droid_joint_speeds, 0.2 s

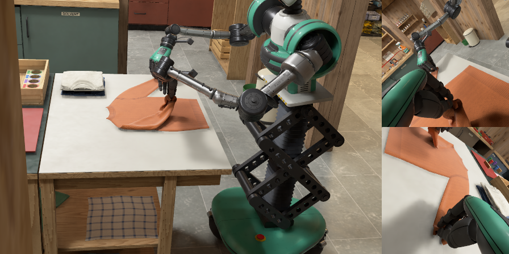R joints 10 56 0 101 84 -69 -46, 468 -337 16, 2 3 -100, 62 79 4, 0, tips 15 38 124, 22 50 126, 4 49 125, -12 47 122, -28 49 110. L joints 58 20 -43 78 96 -87 -68, 489 -5 89, -9 -26 -96, 32 91 -28, 0, tips 15 -41 124, 23 -52 126, 3 -50 125, -12 -47 122, -28 -49 110. Torso joints 226. Base. Camera 867 1721 855, -23 -86 -46, -97 22 9

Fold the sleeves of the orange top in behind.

[0.00, 0.00, 0.00, 0.00, 0.00, 0.00, 0.00, 1.00, 0.000, 0.000, 0.000, 0.000, 0.000, 0.000, 0.000, 0.000, 0.000, 0.000, 0.000, 0.000, 0.000, 0.000, 0.000, -0.02, -0.16, -0.05, -0.32, 0.04, -0.06, -0.35, 1.00, 0.000, 0.000, 0.000, 0.000, 0.000, 0.000, 0.000, 0.000, 0.000, 0.000, 0.000, 0.000, 0.000, 0.000, 0.000, 0.000, 0.000, 0.000, 0.00]
